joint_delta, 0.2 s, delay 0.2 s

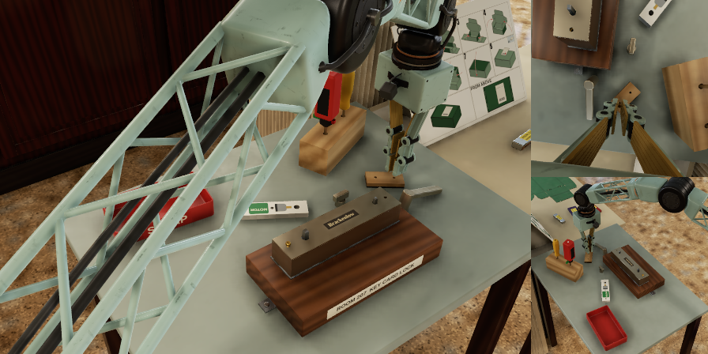R joints -27 69 46 0 65 25, 980 485 54, 0 0 -100, -3 100 0, 7. Torso joints 152. Base. Camera 241 -161 778, 42 66 -63, 84 -54 0

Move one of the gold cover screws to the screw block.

R499501504500495501493 B500500500
